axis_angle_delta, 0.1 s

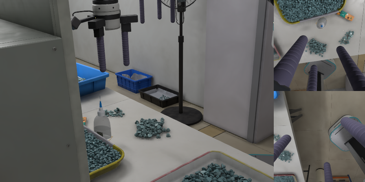R 591 38 274, 0 0 -100, 0 -100 0, 116. L 684 482 222, 0 0 -100, 74 -68 0, 70. Camera 484 1274 446, 15 -92 -35, -99 -15 -5

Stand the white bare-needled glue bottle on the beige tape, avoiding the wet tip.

done
